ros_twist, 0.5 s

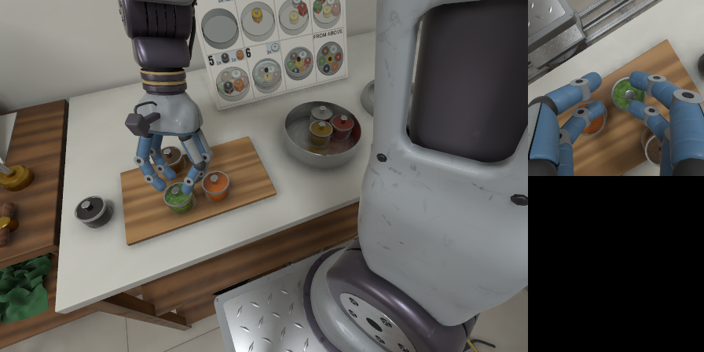R 587 212 110, -38 21 -90, 50 86 -1, 28, tips 18 -22 147, 18 22 147, -18 21 146, -18 -22 147. Camera 303 163 472, 53 -21 -82, -37 -93 0

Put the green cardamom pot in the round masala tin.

twist: {linear: {x: -0.005, y: 0.027, z: -0.017}, angular: {x: 0.00, y: -0.01, z: 0.01}}
gripper: {position: 0.028}
thumb: {thumb_x: 0.000, thumb_y: 0.000, thumb_z: 0.000}
index: {index_x: 0.000, index_y: 0.000, index_z: 0.000}
middle: {middle_x: 0.000, middle_y: 0.000, middle_z: 0.000}
ring: {ring_x: 0.000, ring_y: 0.000, ring_z: 0.000}
